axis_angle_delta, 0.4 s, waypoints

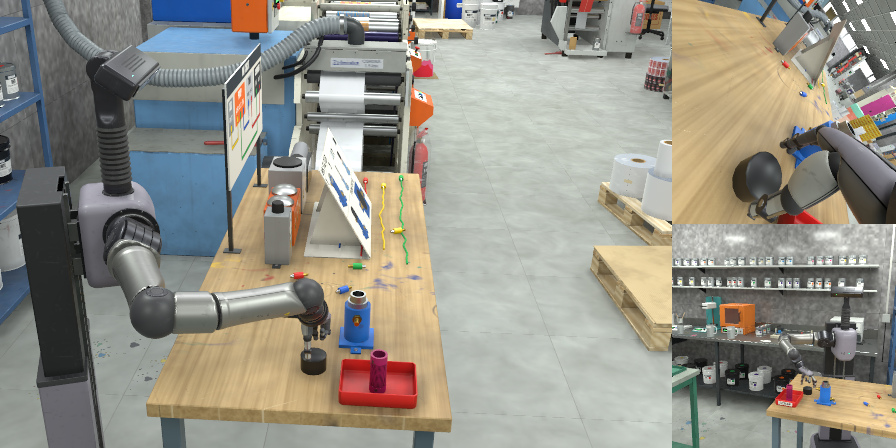R 428 -299 57, 0 0 -100, 51 86 0, 71, tips 12 -2 104, 19 81 107, 5 82 105, -9 34 55. Base. Camera 82 -1622 945, 26 88 -40, 96 -27 2

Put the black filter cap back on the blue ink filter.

position: 0.0 -0.2 -3.6; rotation: -0.76 -0.18 0.63 0.1; gripper: 6.7; thumb: 0.0 0.5 0.0; index: 0.0 0.2 -0.1; middle: 0.0 -0.3 0.0; ring: 0.0 0.0 0.0
base: 0.0 0.0 0.0
